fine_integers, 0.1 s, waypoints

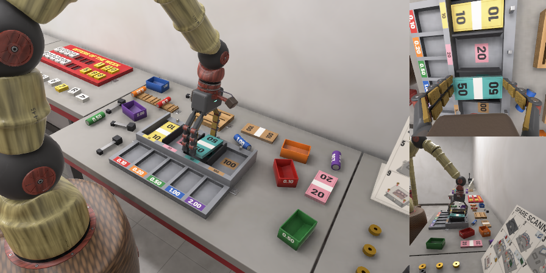R 482 128 50, -12 -6 -99, 90 42 -13, 119. Base. Camera 93 -507 630, 43 68 -60, 86 -51 4
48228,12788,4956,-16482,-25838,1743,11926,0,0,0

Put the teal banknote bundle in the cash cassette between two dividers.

48318,12757,4908,-16423,-25871,1722,11339,4,-19,0
